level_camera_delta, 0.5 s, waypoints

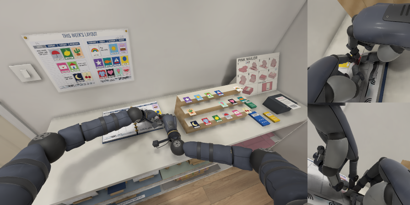R 51 572 485, -22 64 73, -4 -76 65, 0, tips 15 38 124, 16 55 125, 6 45 63, -10 43 56, -22 42 51. L -8 596 462, 6 100 6, -55 9 -83, 0, tips 33 -78 95, 30 -117 118, 6 -41 64, -10 -37 59, -22 -38 54. Base. Head -9 42. Camera 605, 0 67 74, 100 0 0

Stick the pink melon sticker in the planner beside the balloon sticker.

R500501501500500500517t500485501i499511500m500500509r500497505l500498504 L494512498496499504500t500500500i495530508m500500500r500500500l500500501 B500500500
